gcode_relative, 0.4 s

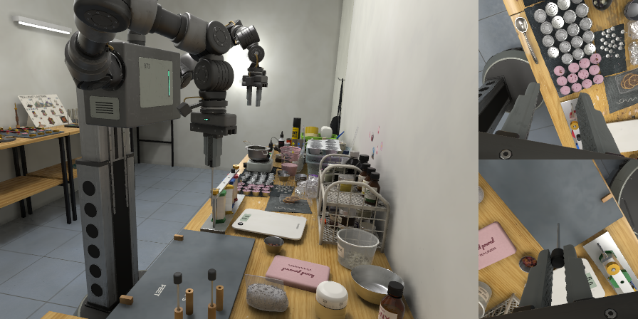R 495 -320 265, 1 0 -100, -96 27 -1, 14. L 401 350 370, 0 0 -100, 92 -40 0, 40. Base. Camera 803 -1037 461, -31 92 -24, 95 32 4

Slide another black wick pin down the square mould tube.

T1 G91 G1 X-20.6 Y90.0 Z9.0 A0.0 B0.0 C0.0 S0.0
